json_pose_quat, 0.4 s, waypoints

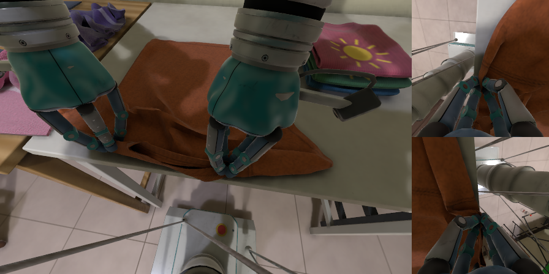R 231 -6 34, -34 9 -94, -60 75 29, 1, tips 0 -7 123, 7 0 128, 0 8 126, -7 0 128. L 241 172 30, -23 -5 -97, 62 76 -19, 0, tips 0 8 124, 7 0 126, 0 -5 127, -9 0 126. Base. Head 9 57. Camera 146 11 225, 53 8 -84, 15 -99 0
{"right": {"position": [0.231, -0.006, 0.034], "rotation": [0.144, 0.339, -0.924, -0.103], "gripper": 0.001, "thumb": [0.000, -0.007, 0.123], "index": [0.007, 0.000, 0.128], "middle": [0.000, 0.008, 0.126], "ring": [-0.007, 0.000, 0.128]}, "left": {"position": [0.241, 0.172, 0.030], "rotation": [0.101, -0.340, -0.933, 0.066], "gripper": 0.000, "thumb": [0.000, 0.008, 0.124], "index": [0.007, 0.000, 0.126], "middle": [0.000, -0.005, 0.127], "ring": [-0.009, 0.000, 0.126]}, "base": [0.000, 0.000, 0.000], "head": [0.151, 1.002]}

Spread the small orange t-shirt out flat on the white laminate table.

{"right": {"position": [0.230, -0.007, 0.033], "rotation": [0.146, 0.339, -0.924, -0.102], "gripper": 0.000, "thumb": [0.000, 0.016, 0.107], "index": [-0.034, 0.000, 0.096], "middle": [0.000, -0.029, 0.094], "ring": [0.034, 0.000, 0.096]}, "left": {"position": [0.240, 0.173, 0.029], "rotation": [0.101, -0.340, -0.933, 0.064], "thumb": [0.000, -0.017, 0.107], "index": [-0.030, 0.000, 0.095], "middle": [0.000, 0.036, 0.096], "ring": [0.027, 0.000, 0.095]}}
